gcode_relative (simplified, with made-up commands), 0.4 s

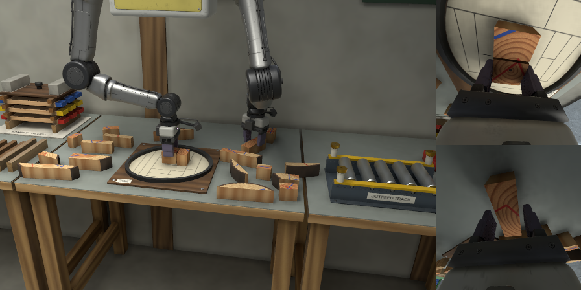R 180 -291 852, 1 0 -100, -50 -87 -1, 53. L 17 5 858, 0 0 -100, -100 1 0, 52. Base. Camera -1248 -352 1454, 91 13 -40, 15 -99 2

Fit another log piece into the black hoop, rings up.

T1 G91 G1 X0.0 Y0.3 Z-1.3
T2 G91 G1 X-0.3 Y-0.9 Z-2.5 A0.0 B0.1 C-0.1 S44.0
